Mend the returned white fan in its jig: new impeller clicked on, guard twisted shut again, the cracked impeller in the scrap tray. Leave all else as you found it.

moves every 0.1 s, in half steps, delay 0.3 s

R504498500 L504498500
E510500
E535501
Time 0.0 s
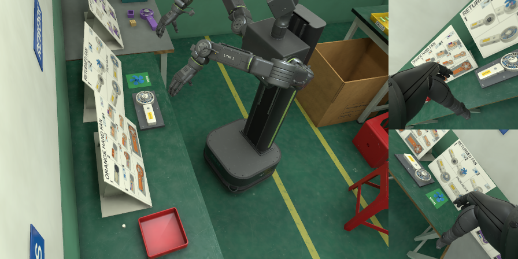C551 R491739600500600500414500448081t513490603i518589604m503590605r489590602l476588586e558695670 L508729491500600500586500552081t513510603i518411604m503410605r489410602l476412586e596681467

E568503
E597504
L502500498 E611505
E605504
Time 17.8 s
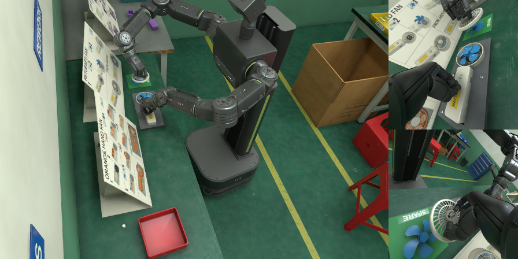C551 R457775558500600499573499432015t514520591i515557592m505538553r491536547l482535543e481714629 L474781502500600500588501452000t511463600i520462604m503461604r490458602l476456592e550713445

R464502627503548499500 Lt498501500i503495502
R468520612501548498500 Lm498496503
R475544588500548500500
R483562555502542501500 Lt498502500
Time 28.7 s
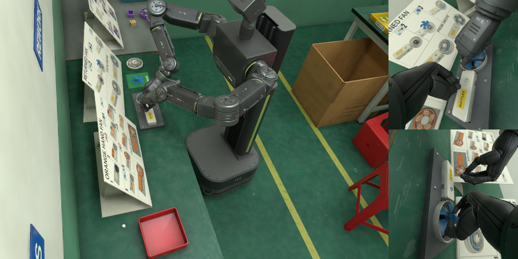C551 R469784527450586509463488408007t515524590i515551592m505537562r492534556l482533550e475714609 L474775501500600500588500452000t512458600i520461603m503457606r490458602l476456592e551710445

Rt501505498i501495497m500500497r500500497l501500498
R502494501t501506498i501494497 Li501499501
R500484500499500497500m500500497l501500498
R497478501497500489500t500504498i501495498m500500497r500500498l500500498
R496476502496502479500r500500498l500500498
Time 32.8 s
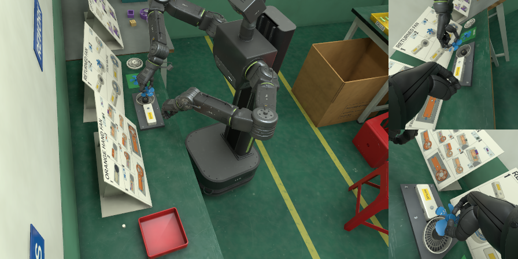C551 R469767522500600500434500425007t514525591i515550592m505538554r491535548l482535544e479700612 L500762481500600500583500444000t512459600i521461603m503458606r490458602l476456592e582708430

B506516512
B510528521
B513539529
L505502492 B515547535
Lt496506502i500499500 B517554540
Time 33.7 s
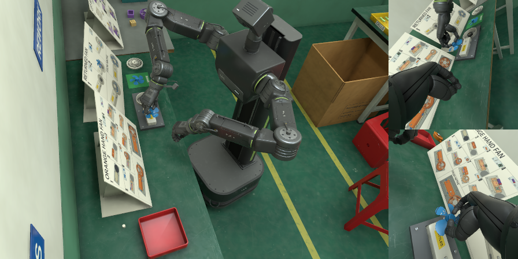C551 R480767479500600500445500417007t514525591i515550592m505538554r491535548l482535544e478700564 L516762442500600500590500456000t512459600i521461603m503458605r490458602l476456592e608709400

R503498503500500500500 B517552539
B515545533
R498498507 B512536527
B509526519
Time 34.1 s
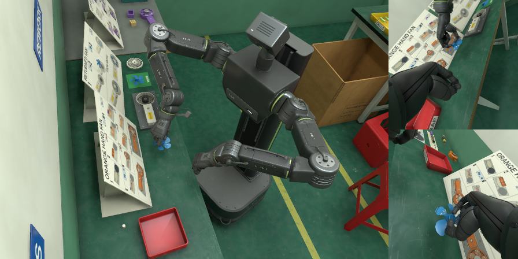C551 R497767437500600500456500410007t514525591i515550592m505538554r491535548l482535544e483700523 L537762406500600500595500469000t512459600i521461603m503458605r490458602l476456592e633708378

B505514511
hold
hold
hold
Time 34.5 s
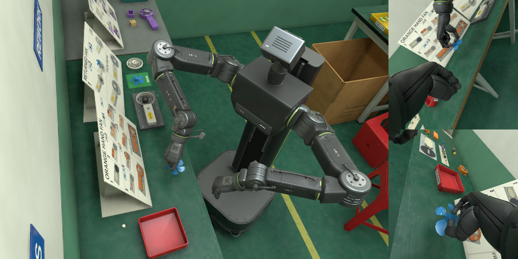C551 R508767416500600500463500407007t514525591i515550592m505538554r491535548l482535544e487700504 L551762388500600500597500476000t512459600i521461603m503458605r490458602l476456592e646708368

R502500499
hold
hold
hold
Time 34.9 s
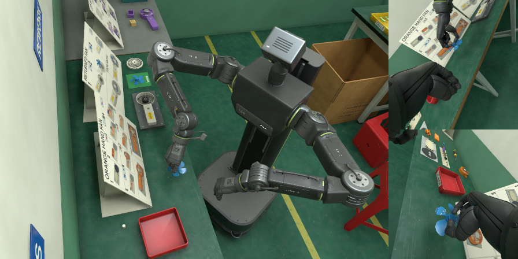C551 R508767416500600500463500407007t514525591i515550592m505538554r491535548l482535544e487700504 L551762389500600500597500476000t512459600i521461603m503458605r490458602l476456592e646709368

hold
R498500481
R495502455
R488504419t501505497i500496498
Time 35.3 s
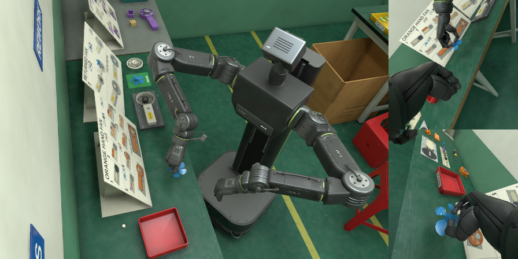C551 R508767416500600500463500407007t514525591i515550592m505538554r491535548l482535544e487700504 L551762388500600500597500476000t512459600i521461603m503458605r490458602l476456592e646709368

R483504390
R480504372t501506497i501494498e534516390
R478504363t501507497i501493497m500500499r500501499e543522385
R477506358i502492496l500500499e552532383
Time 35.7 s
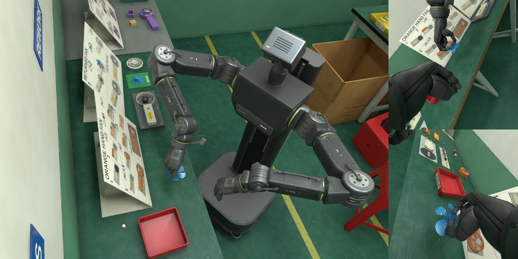C551 R507767409500600500463500407007t514525591i515550592m505538554r491535548l482535544e488701498 L551762388500600500597500476000t512459600i521461603m503458605r490458602l476456592e646708368

R477506358t501509496i502491495e560544381
R477504358i502490495
R479508367
R486520401
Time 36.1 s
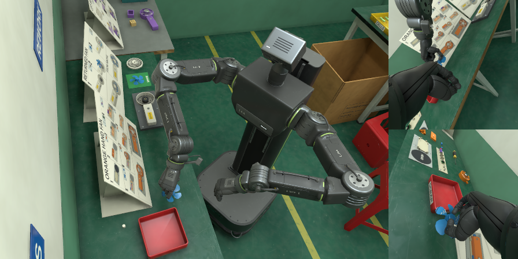C551 R503769384501600501464502407007t515525590i515551592m505538553r491536547l482535543e497706475 L551762388500600500597500476000t512459600i521461603m503458605r490458602l476456592e646708368

R491532438
R496526473
hold
Rt501508496i501492495
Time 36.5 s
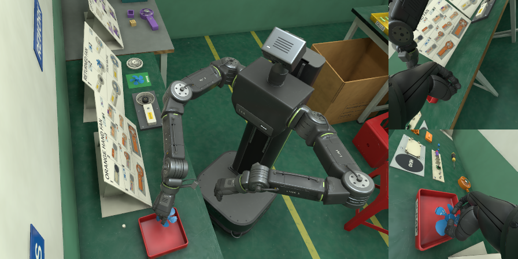C551 R500770365501600501464502407007t515525591i516550592m505538553r491536547l481535543e506714461 L551762388500600500597500476000t512459600i521461603m503458605r490458602l476456592e646708368

Rt501505498i501494497
R500500503498500501500t500504498i500495497
hold
Rm500500501r500500501l501500501
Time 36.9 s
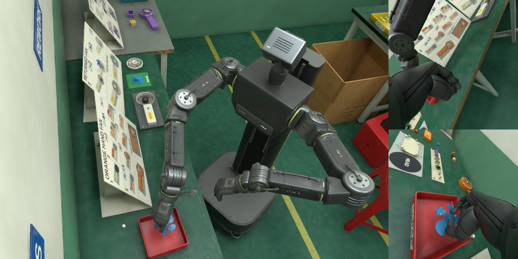C551 R499774361500600500463500407007t515525591i515551592m505538553r491536547l481535543e510718458 L551762388500600500597500476000t512459600i521461603m503458605r490458602l476456592e646708368

R501508504t501504498
R501524504
R502548506
R502568506
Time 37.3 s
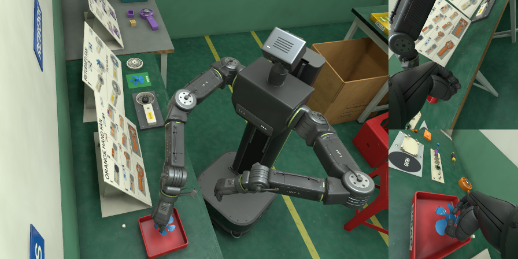C551 R499774361500600500464500407007t515525591i515551592m505538553r491536548l482535543e510718458 L551762388500600500597500476000t512459600i521461603m503458605r490458602l476456592e646708368

R501572504
R501560504
R501540504t500502499i501498499
R501522504t499500500i500499500
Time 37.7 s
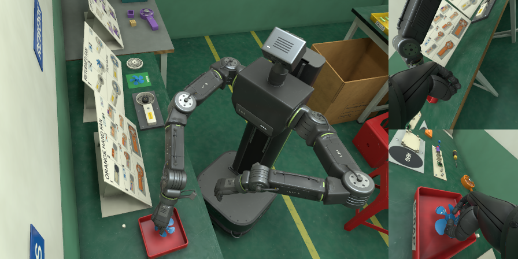C551 R499782361500600500463500407007t515525591i515551592m505538554r491536548l482535544e510724457 L551762388500600500597500476000t512459600i521461603m503458605r490458602l476456592e646708368

Rt500499500i500501500e506504495
Rt500498500i499502500
Rt500497500i499503500
Rt500496500i500504500
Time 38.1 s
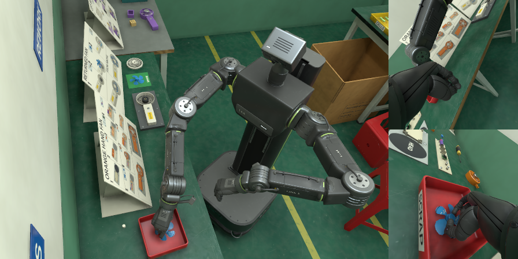C551 R499789361500600500463500407007t515525591i515551592m505538554r491536548l482535544e511727457 L551762388500600500597500476000t512459600i521461603m503458605r490458602l476456592e646708368

Rt499492500i499509499m500499503r500500501l500499501
Rt499493501i499510500m500499506r500497503l500500503
Rt499496500i499507500m500499506r500498504l500499503
Rm500500505r500500502
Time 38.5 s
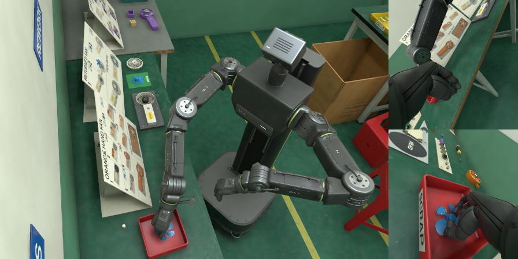C551 R499790361500600500463500407013t515521591i515554592m505538554r491536548l482535544e511726456 L551762388500600500597500476000t512459600i521461603m503458605r490458602l476456592e646709368

Rr500500502l500500502
Rl500500501
Rm500500501r500500502l500500501
Rr500500502l500500501
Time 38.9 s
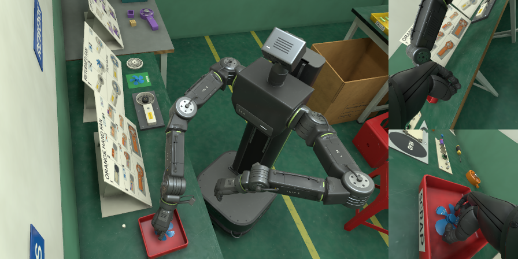C551 R499790361500600500463500407022t514515591i514563592m505536560r491534552l482534547e511726456 L551762388500600500597500476000t512459600i521461603m503458605r490458602l476456592e646709368

hold
Rr500500502
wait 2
R499480506
R501460507
R502428512
R502406519t500503500i500497500l501499501
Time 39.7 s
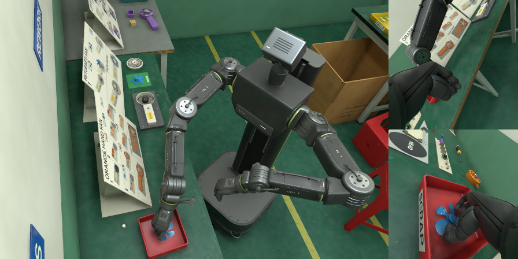C551 R499789361500600500463500407022t514515591i514563592m505537562r492534555l481534549e511726456 L551762388500600500597500476000t512459600i521461603m503458605r490458602l476456592e646709368

R506396539t500503499i501497499e465426536
R511402564t500502500i500498500e453418559
R515430591t500502499i501497499e444422577
R518460614t500505499i501494498m500500498r500500498l500500499e439436593
